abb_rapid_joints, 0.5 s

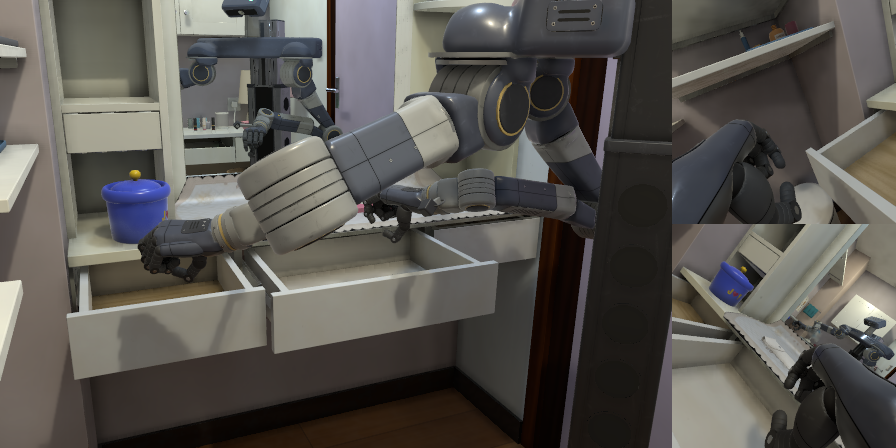R joints -32 -30 -17 130 -71 -63 65, 357 -125 804, 54 -13 -83, 82 -13 56, 16, tips 17 24 107, 18 65 108, 6 43 74, -10 40 66, -21 39 59. L joints 67 75 -117 110 -8 -64 120, 549 295 812, 55 -2 -84, -72 -52 -46, 9, tips 17 -28 106, 18 -61 108, 6 -44 74, -10 -40 66, -21 -39 60. Torso joints 468. Base. Camera -103 959 1143, 44 -86 -27, -89 -46 0
T_ROB_R: MoveAbsJ [-32.0,-30.1,-17.2,129.8,-70.8,-63.2,64.7], vmax, fine, tool0;
T_ROB_R: g_MoveTo 15.6;
T_ROB_R: Set_thumb [17.0,23.7,106.6];
T_ROB_R: Set_index [17.8,65.3,107.6];
T_ROB_R: Set_middle [6.2,43.3,73.8];
T_ROB_R: Set_ring [-10.1,40.0,66.1];
T_ROB_R: Set_little [-21.0,39.2,59.3];
T_ROB_L: MoveAbsJ [66.7,74.7,-116.8,109.6,-7.6,-64.5,119.6], vmax, fine, tool0;
T_ROB_L: g_MoveTo 8.9;
T_ROB_L: Set_thumb [17.2,-28.2,106.4];
T_ROB_L: Set_index [18.0,-60.7,107.7];
T_ROB_L: Set_middle [6.4,-43.5,74.2];
T_ROB_L: Set_ring [-9.8,-40.0,66.2];
T_ROB_L: Set_little [-21.0,-38.7,59.9];
Set_torso [468.0];
Set_base [0.0,0.0,0.0];

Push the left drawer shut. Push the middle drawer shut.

T_ROB_R: MoveAbsJ [-38.9,-30.4,-29.8,122.8,-81.3,-70.5,66.0], vmax, fine, tool0;
T_ROB_R: g_MoveTo 3.8;
T_ROB_R: Set_thumb [18.0,31.5,106.7];
T_ROB_R: Set_index [19.0,55.9,107.8];
T_ROB_R: Set_middle [6.2,43.4,73.5];
T_ROB_R: Set_ring [-10.1,40.0,66.0];
T_ROB_R: Set_little [-21.4,39.3,58.7];
T_ROB_L: MoveAbsJ [69.6,76.1,-124.9,111.6,-20.6,-49.3,119.0], vmax, fine, tool0;
T_ROB_L: g_MoveTo 0.0;
T_ROB_L: Set_thumb [17.1,-36.0,106.5];
T_ROB_L: Set_index [18.5,-51.3,108.0];
T_ROB_L: Set_middle [6.4,-43.1,74.0];
T_ROB_L: Set_ring [-9.9,-40.1,65.4];
T_ROB_L: Set_little [-20.7,-38.6,60.0];
Set_base [-0.1,0.0,0.0];
